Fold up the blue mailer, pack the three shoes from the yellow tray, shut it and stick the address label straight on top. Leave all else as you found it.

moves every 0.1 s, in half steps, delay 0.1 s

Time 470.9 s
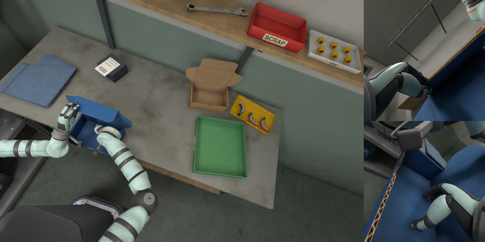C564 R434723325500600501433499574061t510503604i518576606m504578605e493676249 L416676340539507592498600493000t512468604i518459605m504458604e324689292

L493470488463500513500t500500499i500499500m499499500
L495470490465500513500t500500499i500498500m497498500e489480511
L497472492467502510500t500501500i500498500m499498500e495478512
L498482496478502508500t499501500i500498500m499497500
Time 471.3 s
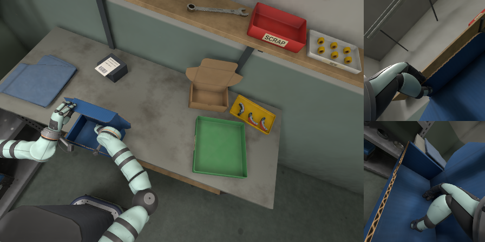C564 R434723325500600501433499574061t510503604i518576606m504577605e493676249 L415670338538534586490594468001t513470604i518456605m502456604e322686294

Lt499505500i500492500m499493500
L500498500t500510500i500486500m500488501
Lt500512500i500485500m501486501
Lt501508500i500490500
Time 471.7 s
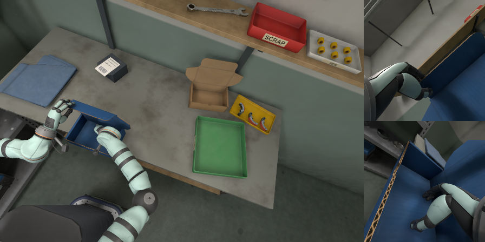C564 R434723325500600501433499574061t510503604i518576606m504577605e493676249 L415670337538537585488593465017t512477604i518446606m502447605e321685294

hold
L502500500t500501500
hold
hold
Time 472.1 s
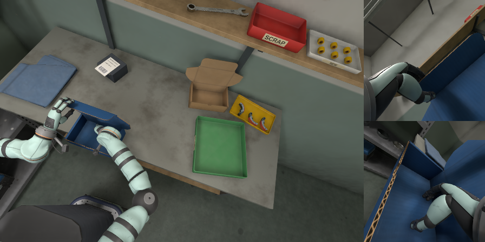C564 R434723325500600501433499574061t510503604i518576606m504577605e493676249 L415670337538537585488593465030t513482604i518439606m503439605e322685294

hold
Rt503500501 L488484479
L475468458
Rt503498501i500502500m500501501 L471468456496502500500
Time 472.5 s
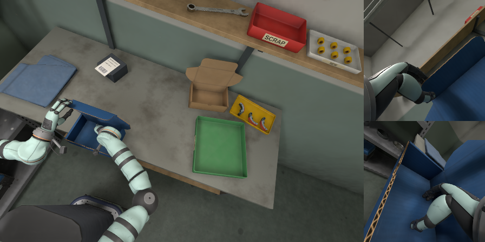C564 R434723325500600501433499574061t510503604i518576606m504577605e493676249 L411666331538538585488593464030t513482604i518439606m503439605e320686293

R504514496t503503500i500499499m500497500 L472478468492504503500t500497500i500503500m500503500e474492496
R504480496t503509500i500493500m500491500 L471496488482508503500t501494499i500504499m501502499e460478499
R506442496498496500500t503510500i500489500m500488500 L470514508472514506500t500498500i500502500m500502500
R512426493500486500500t501510500i500489500m500488500 L469520514468518506500t500494499i500504499m500502499
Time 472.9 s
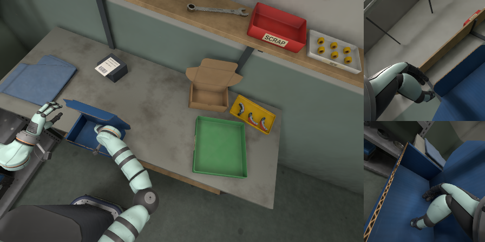C564 R435718325500600500432500573048t512509605i518570606m504570605e495672250 L406666330542549576483587454024t513479604i518442605m503441605e311682292

R519438489502476500500t501509500i500494500m500498500 L467522514469518508500t501488497i500508498m500504499
R527452486500470500500t500499500i500498500m500499500 L467522514469516508500t500499500i500501500m500501500
R533462488498468500500t500499500i500499500 L469522516466516506500t500505501i500497501m500499501
R537472487500468500500t500509498i500492498m500495499 L471524518466518506500t499507502
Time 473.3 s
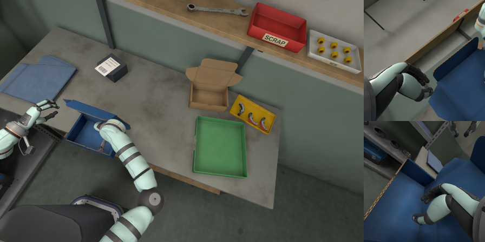C564 R442706322500600500417500555038t513514605i518564605m504565605e499667249 L398673333548570553469570435020t513477604i518444605m503443605e298671291

R541482485500470500500t500502500i500499500m500498500 L469526518467518508500
R545492481500472500500t500506499i500496500m500498500 L469526518467518508500i500499500
R547498481500474500500t500497501i500503501 L469524518467518508500
R543504481498480500500 L469524518467516508500
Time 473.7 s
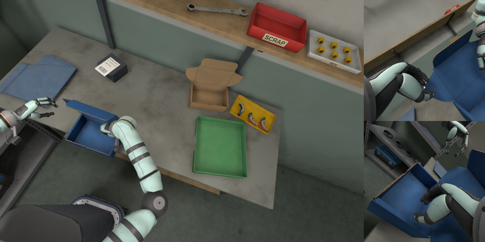C564 R450705319500600501408500538030t513519604i518560605m504563605e502666246 L393679337549582530458552426024t513479605i518443605m503442605e289656288

R533508486498484500500 L471526516467516508500
R518514493t500499500 L471526516466518506500
R506520496t500504500i500496500m500498501 L469526518466518506500
R500524496t500506500i500494500m500496501 L469526520469518508500
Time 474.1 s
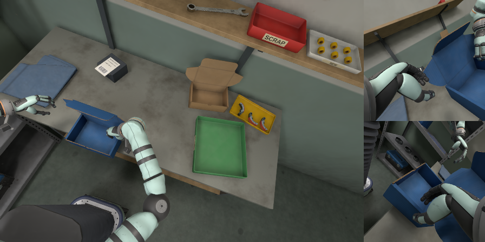C564 R455709317500600500405500532030t513518605i518560606m504562605e503668245 L385687341545589499444528422024t513479605i518443605m503442605e288644288

R500524498t500506500i500494500m500495500 L473522518470516508500
R500524498t500505500i500494500m500494500 L486510507482510503500
R500522498t500505500i500494500m500494500
R502514496t500505500i500494500m500495500 L500498494
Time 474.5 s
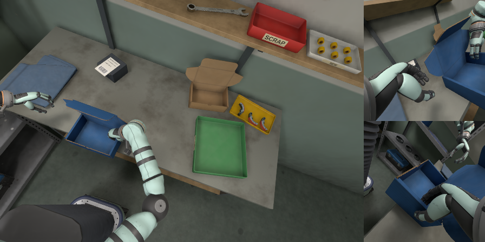C564 R454714318500600500405500532017t513525605i518553606m504555606e502671244 L382689343543589487439518423024t513479605i518443605m503442605e289641289

Rt500505500i500494500m500494500
Rt500505500i500494500m499494500
Rt500505500i500494500m499494500
Rt500501500i500497500m500494500
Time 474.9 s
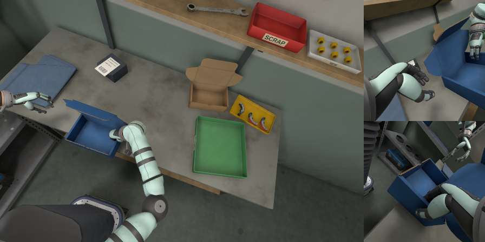C564 R455715317500600500405500532007t513528605i518548606m503548606e502671244 L382689342543589487439518423024t513479605i518443605m503442605e289641289

Rt500503499i500497499m500498499
R500498498t501513496i499491497m500497498
Rt502524491i499486494m500494497
Rt503529486i498481491m501491495
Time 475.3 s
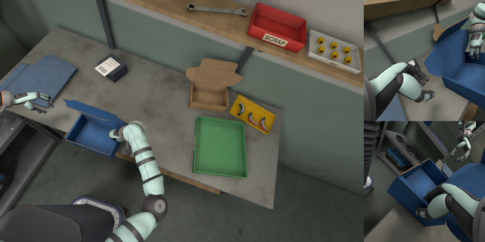C564 R455715318500600500405500532005t513529605i518546606m503547605e502671244 L382689342543589487439518423024t513479605i518443605m503442605e289641289

hold
R500496496t503528487i497481491
R500496494 L500496494e502494502
R502496494m500491496
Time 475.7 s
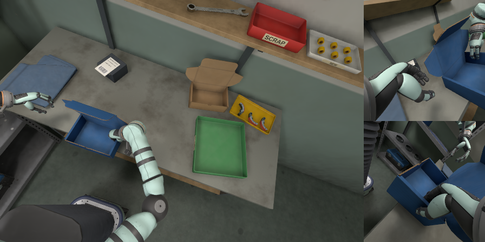C564 R454715317500600500405500532004t513530605i519546606m504547605e502671244 L382689342543589487439518423024t513479605i518443605m503442605e289640289

R502496496 L502496496
hold
hold
R502498524
R503498546
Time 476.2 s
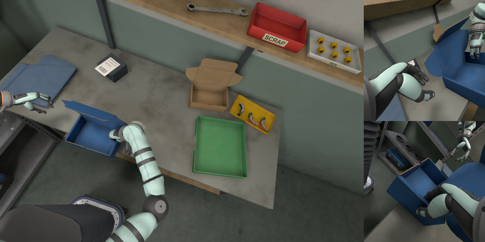C564 R455714318500600500405500532004t513530605i519546606m504547605e501671245 L382689342543589487439518423024t513479605i518443605m503442605e289640289

R500496532 L500498498498500500500
R499496510
L502496496
hold
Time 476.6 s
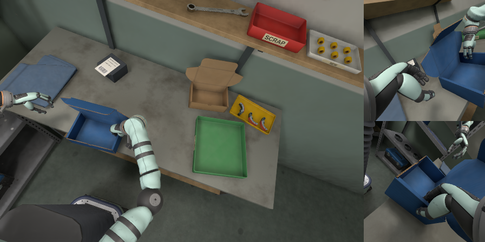C564 R455714324500600500405500532004t512530605i519546606m503547606e497670249 L382689342543589486439517423024t513479605i518443605m503442605e289640289

hold
hold
B500498501
Rt505528487 B501493503
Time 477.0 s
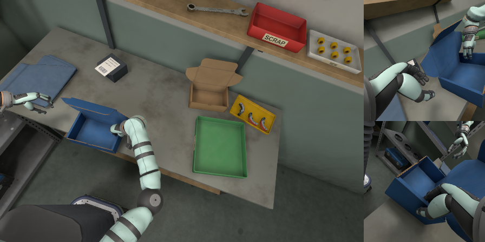C564 R455714324500600500405500532004t512530605i519546606m503547606e498670249 L382689342543589486439517423024t513479605i518443605m503442605e289640289

B502486506
B503479510
B504471513
B504464516
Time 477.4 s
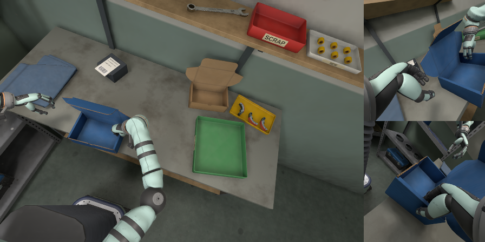C564 R460714324500600500404500529004t513530605i519546606m503547606e505671250 L386689340544589487441517421024t513479605i518443605m503442605e296640285

B505458518
B507452521
B508446524
B508442526
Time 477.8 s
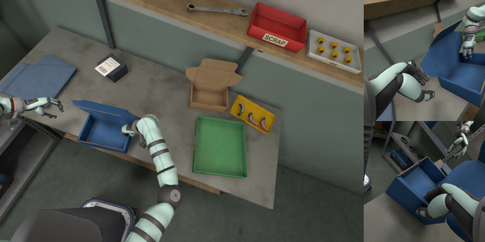C564 R471714324500600500403500524004t513530605i519546606m503547606e522670254 L396689337544589490446518418024t513479605i518443605m503442605e311640275

B508439527
B509435528
B510432530
B510431531
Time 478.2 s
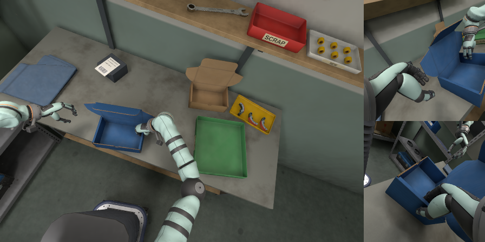C564 R489714327500600500401500514004t513530605i519546606m503547606e545670261 L414689332545589494454517413024t513479605i518443605m503442605e333640263

B510430531
B511429531
B511430531
B510432530
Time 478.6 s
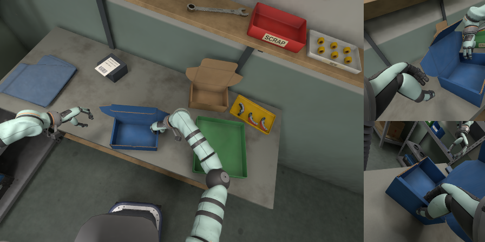C564 R508714331500600500400500505004t513530605i519546606m503547606e569670271 L432689329545589498462517409024t513479605i518443605m503442605e358640253

Rt506528487m500490495 B509435529
B509438528
B508442526
B507446524
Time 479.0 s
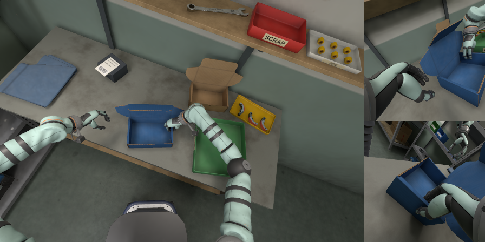C564 R524714336500600500400500496004t514530605i519546606m502546605e589670281 L449689328545589502470517406024t513479605i518443605m503442605e380640245

B507451522
B506457519
Ri497480490 B505463516
B504470513
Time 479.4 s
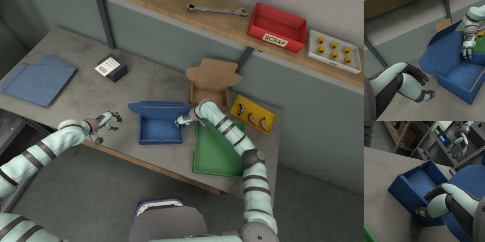C564 R535715341500600500400500490004t514530605i519546606m502546605e603670290 L461689328545589505476517405024t513479605i518443605m503442605e397640241

B503477510
B502484507
B501492504
hold
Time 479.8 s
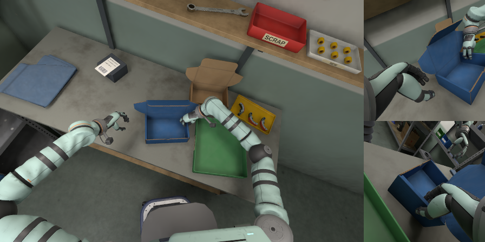C564 R539715343500600500401500488004t514530605i519546606m502546605e609670293 L465689328545589506478517404024t513479605i518443605m503442605e403640240

Rt503528486
hold
hold
hold
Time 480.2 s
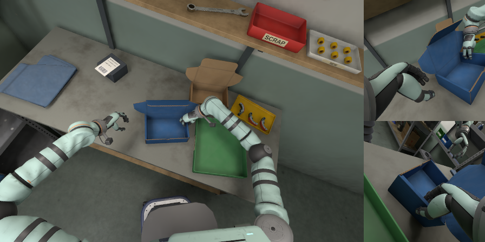C564 R538714343500600500401500488004t514530605i519546606m502546605e608670293 L464689328545589506478517404024t513479605i518443605m503442605e403640240

R504498498t502522491i498485493m502493497
R502500498t501508498i499495498m501498499
R502502498t500499500i499501500m499500500
Rm499501500
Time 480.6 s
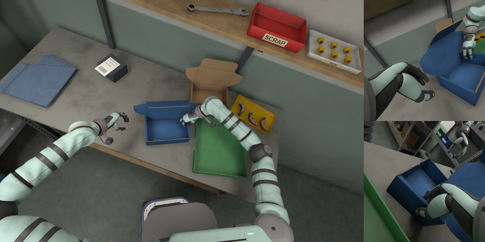C564 R538715343500600500401500488006t514528605i520546606m503547606e608671293 L464689328545589506478517404024t513479605i518443605m503442605e403640240

R502504498t500499499i500503500m499502499
R502500498t500499500i500503500m500502500
R502476498t500496500i499507500m500506500
R502448498t500490500i499511500m500511500
